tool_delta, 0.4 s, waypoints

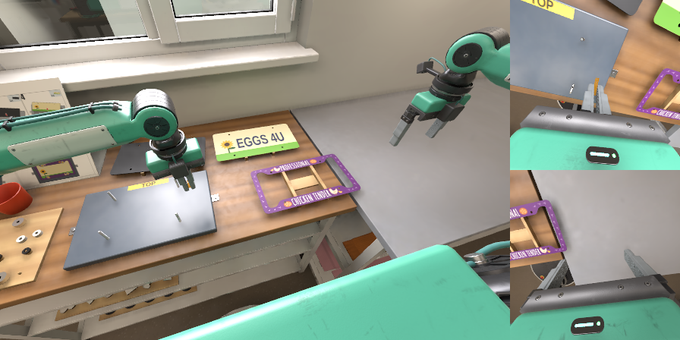R 424 352 433, 0 100 0, 96 0 28, 110. L -170 419 324, 5 100 1, 92 -5 39, 6. Base. Head -16 48. Camera 526, 0 75 67, 100 0 0

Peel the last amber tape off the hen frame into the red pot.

R500500500500500500500 L540407495505501502494 B500500500 E500500
